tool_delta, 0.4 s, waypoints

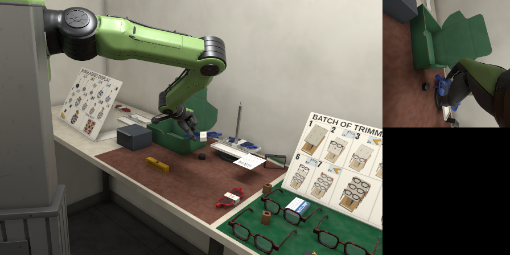R 42 455 1183, 58 82 5, 4 -9 99, 31, tips 15 15 124, 15 76 125, 6 45 63, -11 43 55. Base. Camera 578, 2 34 94, 100 -7 0

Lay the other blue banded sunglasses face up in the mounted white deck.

R500499500499500500485t501514498i501486498m500500500r500500500 B500500440
